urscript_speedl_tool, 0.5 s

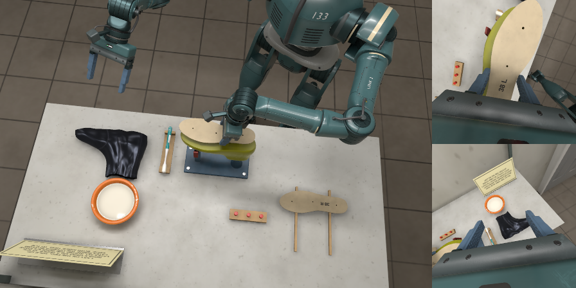R -272 946 556, -30 71 -64, -91 0 42, 90. L 67 1103 473, -21 98 -1, 4 2 100, 58. Base. Camera 1346, 4 93 37, 100 -4 0

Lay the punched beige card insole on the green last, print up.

speedl(in_tool([0.000, 0.000, 0.000, 0.00, 0.00, 0.00]), a=5) # right
rq_move(46) # right
speedl(in_tool([-0.013, -0.034, 0.007, 0.00, 0.00, 0.00]), a=5) # left
rq_move(130) # left
set_base([0.000, 0.000, 0.000])
